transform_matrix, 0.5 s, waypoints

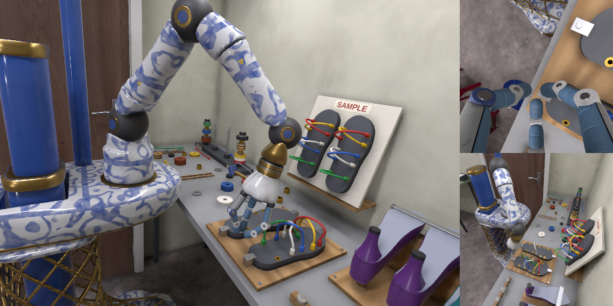R 263 -334 97, -31 3 -95, 94 -12 -31, 14, tips 0 -16 145, 13 7 145, -13 7 145. Base. Camera -59 -765 451, 50 82 -29, 86 -49 9
matrix: 0.126 0.943 -0.308 0.263 0.992 -0.121 0.034 -0.334 -0.005 -0.309 -0.951 0.097; gripper: 0.014; thumb: 0.000 -0.016 0.145; index: 0.013 0.007 0.145; middle: -0.013 0.007 0.145
base: 0.000 0.000 0.000

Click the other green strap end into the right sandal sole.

matrix: 0.422 0.877 -0.231 0.378 0.906 -0.403 0.127 -0.353 0.019 -0.263 -0.965 0.128; gripper: 0.010; thumb: 0.000 -0.017 0.146; index: 0.015 0.009 0.147; middle: -0.015 0.008 0.147
